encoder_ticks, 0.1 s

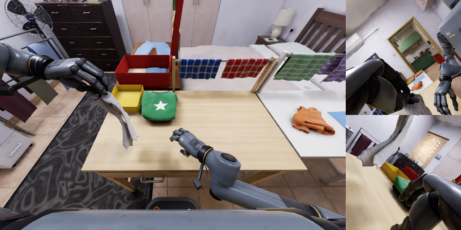R joints -5 59 -56 144 -25 -36 57, 364 -24 860, 36 32 -88, 67 56 48, 50, tips 17 14 124, 27 80 125, 6 80 125, -16 80 121. L joints 11 65 21 115 146 -83 -49, 417 220 1117, -2 -64 -77, 3 77 -64, 0, tips 17 -47 120, 24 -58 125, 6 -57 125, -13 -50 121. Torso joints 599. Base. Head 0 50. Camera 127 0 1350, 64 0 -77, 0 -100 0
1992,2715,1409,3682,1761,1639,2691,50,17,14,124,27,80,125,6,80,125,-16,80,121,2170,2791,2289,3357,3705,1101,1496,0,17,-47,120,24,-58,125,6,-57,125,-13,-50,121,599,0,0,2048,2048,2617

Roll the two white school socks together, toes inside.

1991,2715,1409,3682,1761,1639,2691,50,17,13,124,26,80,125,6,79,125,-15,81,121,2170,2791,2290,3357,3705,1101,1496,0,21,-71,107,23,-37,116,6,-47,119,-13,-50,121,599,0,0,2048,2048,2617
